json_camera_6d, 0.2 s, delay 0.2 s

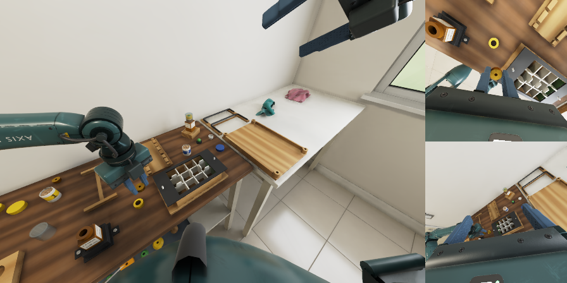R 136 -184 245, -57 -3 82, 82 3 57, 110. L -214 129 413, 0 77 64, 55 -53 64, 25. Base. Camera 501, 0 -75 -66
{"right": {"position": [0.136, -0.184, 0.245], "rotation": [0.037, -0.999, -0.006, 0.821, 0.028, 0.570], "gripper": 0.110}, "left": {"position": [-0.214, 0.129, 0.413], "rotation": [-0.834, -0.357, 0.420, 0.551, -0.534, 0.641], "gripper": 0.025}, "base": [0.000, 0.000, 0.000]}

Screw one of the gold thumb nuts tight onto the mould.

{"right": {"position": [0.136, -0.184, 0.245], "rotation": [0.037, -0.999, -0.006, 0.821, 0.027, 0.571], "gripper": 0.110}, "left": {"position": [-0.164, 0.123, 0.450], "rotation": [-0.917, -0.257, 0.304, 0.398, -0.594, 0.699], "gripper": 0.000}, "base": [0.000, 0.000, 0.000]}
